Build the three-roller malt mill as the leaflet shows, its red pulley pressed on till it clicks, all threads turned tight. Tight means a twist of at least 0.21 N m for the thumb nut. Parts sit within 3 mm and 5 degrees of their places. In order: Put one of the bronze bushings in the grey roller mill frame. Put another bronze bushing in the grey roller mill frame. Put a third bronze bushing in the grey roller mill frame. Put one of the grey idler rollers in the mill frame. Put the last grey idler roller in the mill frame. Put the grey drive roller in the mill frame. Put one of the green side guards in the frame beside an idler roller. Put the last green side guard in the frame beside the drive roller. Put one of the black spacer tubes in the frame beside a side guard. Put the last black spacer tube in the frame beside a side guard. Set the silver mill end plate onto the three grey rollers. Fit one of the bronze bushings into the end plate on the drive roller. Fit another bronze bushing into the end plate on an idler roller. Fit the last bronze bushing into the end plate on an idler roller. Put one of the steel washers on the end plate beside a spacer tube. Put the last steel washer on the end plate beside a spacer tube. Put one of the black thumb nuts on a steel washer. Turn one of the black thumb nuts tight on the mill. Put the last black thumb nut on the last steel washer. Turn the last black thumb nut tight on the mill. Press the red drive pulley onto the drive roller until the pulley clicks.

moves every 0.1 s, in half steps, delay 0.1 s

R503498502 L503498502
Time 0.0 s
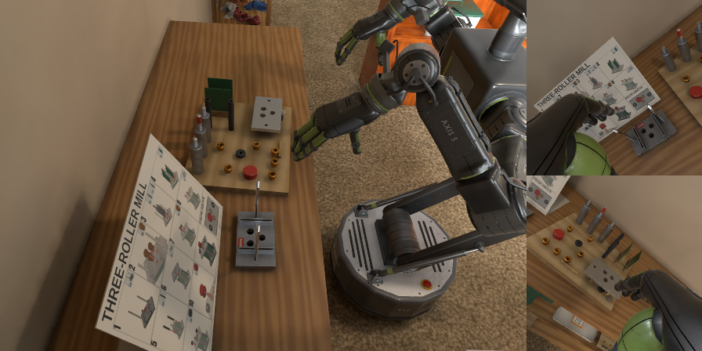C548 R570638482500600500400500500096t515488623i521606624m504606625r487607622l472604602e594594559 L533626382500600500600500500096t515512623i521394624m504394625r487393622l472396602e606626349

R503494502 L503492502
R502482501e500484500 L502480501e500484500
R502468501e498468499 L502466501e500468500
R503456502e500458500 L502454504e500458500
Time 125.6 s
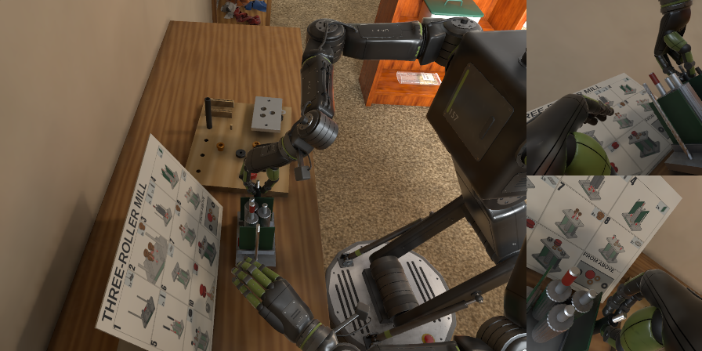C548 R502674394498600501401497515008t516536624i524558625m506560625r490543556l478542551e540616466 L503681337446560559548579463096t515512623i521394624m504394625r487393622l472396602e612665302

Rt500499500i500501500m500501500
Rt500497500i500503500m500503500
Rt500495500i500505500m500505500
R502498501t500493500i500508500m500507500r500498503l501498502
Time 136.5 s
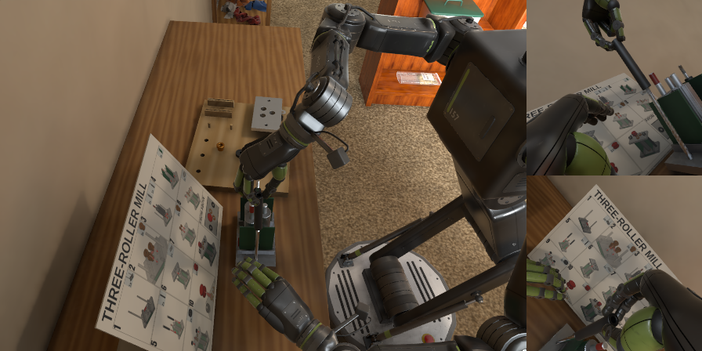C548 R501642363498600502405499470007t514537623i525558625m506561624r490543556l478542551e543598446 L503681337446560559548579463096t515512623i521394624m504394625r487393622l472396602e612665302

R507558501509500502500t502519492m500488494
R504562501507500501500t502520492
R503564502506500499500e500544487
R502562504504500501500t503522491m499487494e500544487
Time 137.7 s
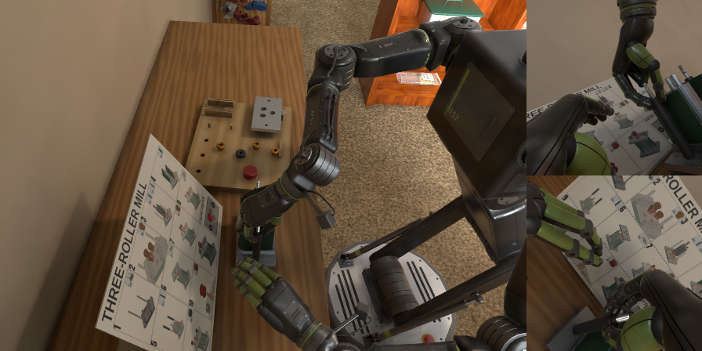C548 R502675363498599510405501470008t514536623i524558624m505560624r490543556l478542551e543618442 L503681337446560559548579463096t515512623i521394624m504394625r487393622l472396602e612665302

Rt500496500i500505500m500505500
Rt501492500i500507500m501507500r500498504l500499504
Rt501493501m501505501r500499503l500499503
Ri500503501m501502501r500498507l501498506
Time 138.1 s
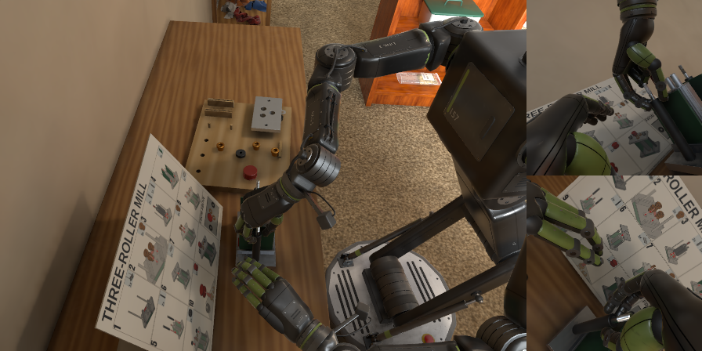C548 R503675363498599510405501470019t514531623i524564625m505566624r490543557l478541552e543618442 L503681337446560559548579463096t515512623i521394624m504394625r487393622l472396602e612665302

Rr500500504l501500503
Rm501499500r500500504l500500503
Rr500500502l500500502
Rr500500502
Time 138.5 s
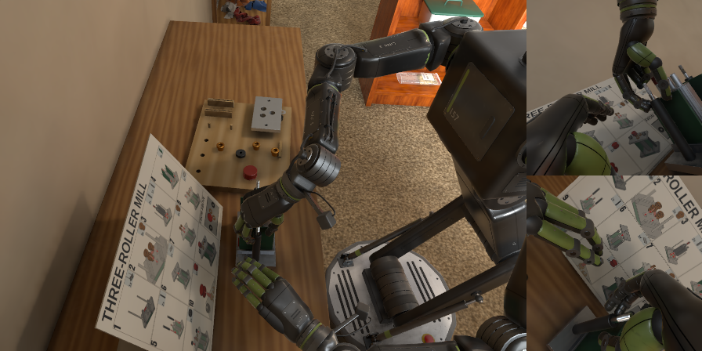C548 R503675363498599510405501470026t515526624i524567626m506568625r490541563l478540557e543618442 L503681337446560559548579463096t515512623i521394624m504394625r487393622l472396602e612665302

hold
R500496503i500501500r500499501l501500501
R500486503r500499501
R503478502
R503474502r500500501l500499501
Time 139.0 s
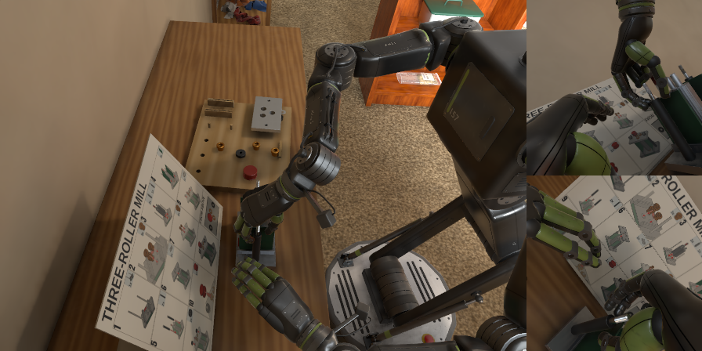C548 R502673363497599510405501470026t515526624i524568626m506567625r490540565l479540559e543618442 L503681337446560559548579463096t515512623i521394624m504394625r487393622l472396602e612665302

R502476504
hold
hold
R502498501
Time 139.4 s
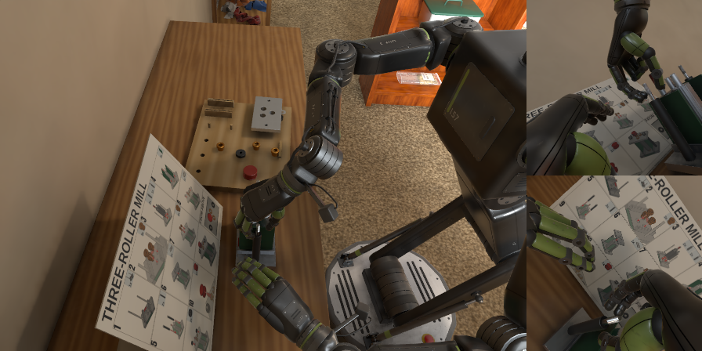C548 R502670363497599510405501470026t515526624i524568626m506567625r490540566l479539560e543616442 L503681337446560559548579463096t515512623i521394624m504394625r487393622l472396602e612665302

hold
hold
Rt500496501i500505501m500502500r500500501
Rt500485502i499517502m500512502r500498512l501499504
Rt500472501i498530501m499521503r499508537l501501526
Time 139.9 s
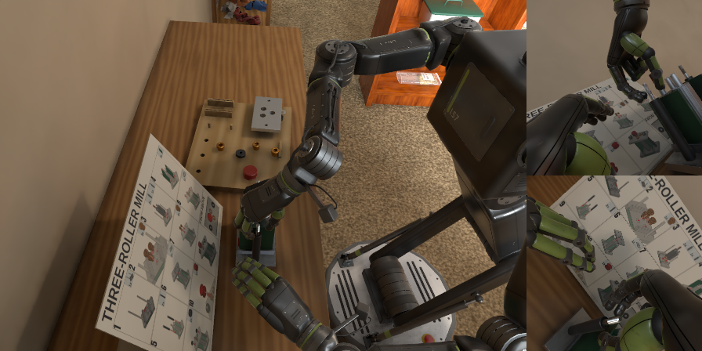C548 R502670363498599510405501470028t515525624i524569626m506568625r490540566l479539560e543616442 L503681337446560559548579463096t515512623i521394624m504394625r487393622l472396602e612665302

Rt500469499i497530498m498533500r496541553l497524546
Rt500476497i498519497r498567540l492560539
Ri499509497m498517497r499557517l492562516
Rr500526501l497537498
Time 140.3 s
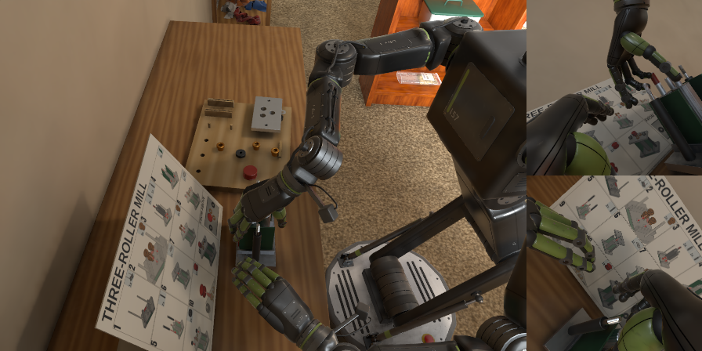C548 R502670363498599510405501470092t515493624i522602626m505599627r487576622l476562608e543616442 L503681337446560559548579463096t515512623i521394624m504394625r487393622l472396602e612665302

Rr500509499l500514494
R502494504r500504499l500506497
R503478512
R503464525500502500500
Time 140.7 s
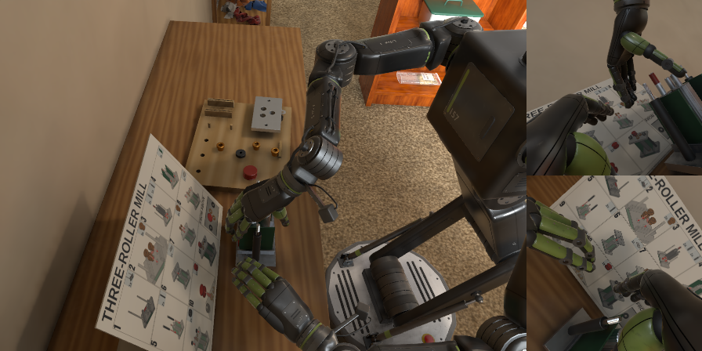C548 R502670363497599510405501470096t515488623i521602625m504606625r487606622l472602603e543616442 L503681337446560559548579463096t515512623i521394624m504394625r487393622l472396602e612665302

R504468556497506500500
R508480587497508500500e486490580
R508492605498508499500e489492595
R506502606498508499500
